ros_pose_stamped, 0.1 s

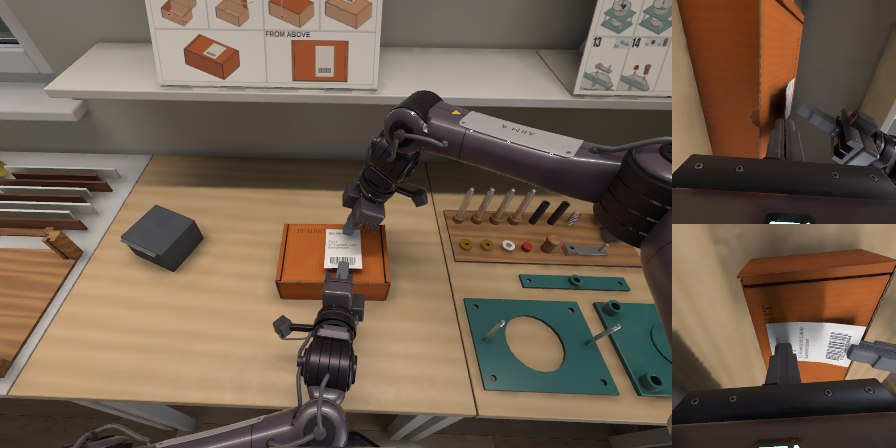R 552 -27 109, 1 34 -94, -100 1 0, 0. L 457 -14 102, 95 -11 -30, 31 0 95, 0. Base. Head 0 51. Camera 132 0 649, 63 0 -78, 0 -100 0
right_pose: {position: {x: 0.5522, y: -0.0267, z: 0.1092}, orientation: {x: -0.694, y: 0.699, z: 0.120, w: 0.123}}
right_gripper: {position: 0.0000}
left_pose: {position: {x: 0.4574, y: -0.0140, z: 0.1019}, orientation: {x: 0.595, y: 0.546, z: 0.384, w: 0.448}}
left_gripper: {position: 0.0000}
base: {forward: 0.0000, left: 0.0000, turn_left: 0.000}
head: {pan: 0.001, tilt: 0.889}

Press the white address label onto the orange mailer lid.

right_pose: {position: {x: 0.5514, y: -0.0217, z: 0.0954}, orientation: {x: -0.694, y: 0.699, z: 0.120, w: 0.124}}
left_pose: {position: {x: 0.4574, y: -0.0138, z: 0.1018}, orientation: {x: 0.595, y: 0.545, z: 0.383, w: 0.449}}
left_gripper: {position: 0.0001}
base: {forward: -0.0001, left: -0.0001, turn_left: 0.000}
head: {pan: 0.004, tilt: 0.891}
